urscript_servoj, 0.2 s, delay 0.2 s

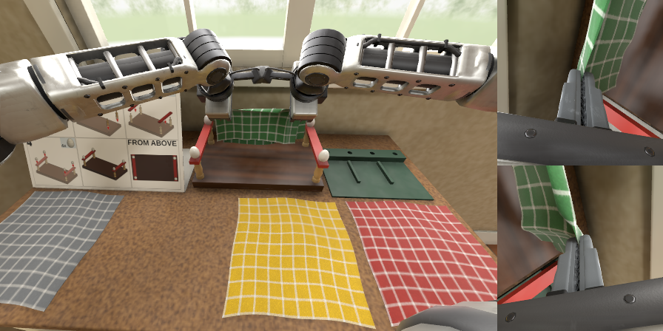R joints 101 57 -94 115 55 -84 -10, 528 -282 178, 64 -25 -73, 68 -25 69, 2. L joints 97 0 -90 71 61 -66 -32, 588 -119 177, 64 -25 -73, -68 26 -69, 2. Torso joints 307. Base. Head -18 42. Camera 119 -26 407, 71 -23 -67, -31 -95 0
servoj([1.7693, 1.0019, -1.6402, 2.0098, 0.9641, -1.4708, -0.1800]) # right
rq_move(250) # right
servoj([1.6860, -0.0085, -1.5683, 1.2402, 1.0611, -1.1496, -0.5600]) # left
rq_move(250) # left
set_torso([0.307])
set_base([0.000, 0.000, 0.0000])
set_head([-0.3149, 0.7344])

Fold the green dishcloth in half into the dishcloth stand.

servoj([1.7546, 0.9635, -1.6624, 1.8709, 0.9294, -1.3818, -0.2402]) # right
rq_move(255) # right
servoj([1.6576, -0.1058, -1.5628, 1.0104, 1.0576, -1.0685, -0.6683]) # left
rq_move(255) # left
set_base([0.000, 0.000, -0.0003])
